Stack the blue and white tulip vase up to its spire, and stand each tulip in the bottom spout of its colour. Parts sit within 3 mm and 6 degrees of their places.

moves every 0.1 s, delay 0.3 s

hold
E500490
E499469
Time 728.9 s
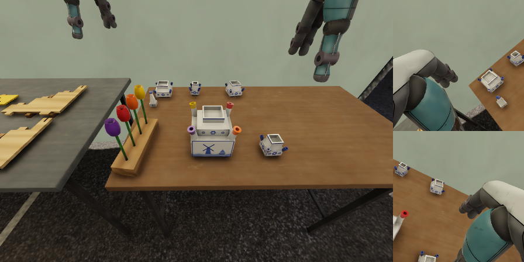C544 R557527330500600499517501599119t521486652i530630654m506630655e652508257 L428521377500600500483500401119t521514652i530370654m506370654e352533292 E511544

E498445
E497436
E498449
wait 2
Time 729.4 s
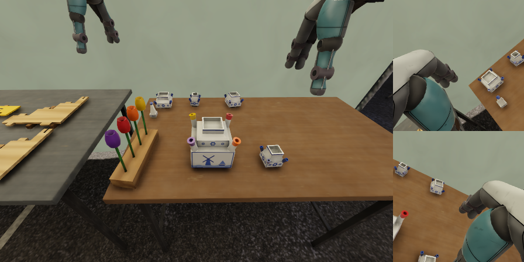C538 R556529329500600499517501599119t521486652i530630654m506630655e652510257 L428523376500600500483500401119t521514652i530370654m506370654e352535291 E510538

hold
hold
hold
hold
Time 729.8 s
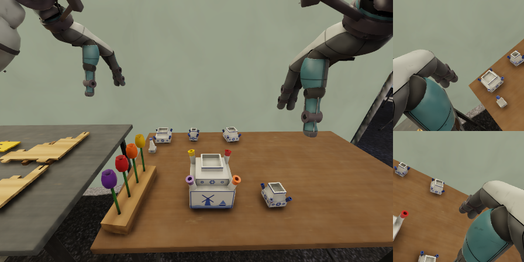C528 R556533328500600499516501599119t521486652i530630654m506630655e652514257 L427527374500600500484500401119t521514652i530370654m506370654e352539289 E510528

R499502508 L504505506t500499500i500501500m500501500
R498505518 L508511513t500496501i500504501m500505500
R497510531500498500500 L513520523500498500500t500493501i500507501m500508500
R497514540500497500500 L517526530500497500500t500491501i500509501m500510500
R497517547500496500500e490508519 L521530534500496500500t500489500i500510500m500511500
R495518550501495500500e487509522 L523532536500496500500t500489500i500510500m500511500
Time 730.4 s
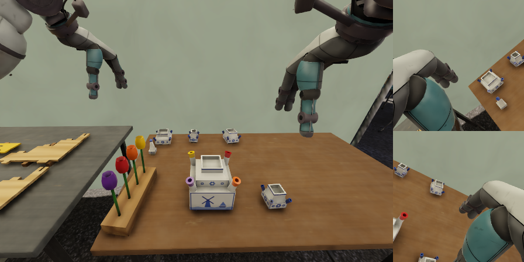C528 R555533332500600499516501599119t521486652i530630654m506630655e651515259 L429528377500600500484500401119t522512652i530372654m506371654e353540291 E510528

R495519551501494500500e486511523 L524533537501495500500t500489500i500510500m500511500
R495520551501494500500e487513522 L524533537501495500500t500494500i500509500m500505500
R496520552501494500500e486512522 L524535537501495500500t500494500i500504500m500505500
R496520552502494500500e485512521 L522536536501495500500t499500500i500499500m500501500
